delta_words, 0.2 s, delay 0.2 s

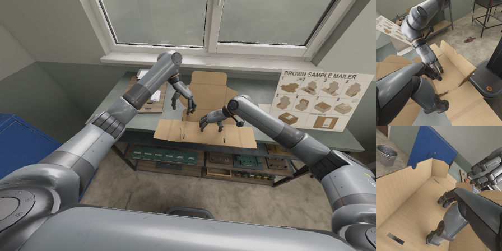R 128 566 419, -2 100 1, -99 -2 12, 82, tips 17 -3 123, 28 95 125, 6 96 125, -17 96 121. L -38 453 464, -23 95 -21, -96 -20 18, 66, tips 17 -15 124, 27 -87 127, 6 -107 124, -17 -92 121. Base. Head 5 52. Camera 1444, 0 79 62, 100 0 0

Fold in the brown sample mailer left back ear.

R right 2 down 13 near 1 tipnear 1 close 15t500510501i500500500m500497501r500500500 L right 10 down 46 away 10 tipnear 8 cw 2 close 2t500500500i500505499m500500500r500500500 B500500500
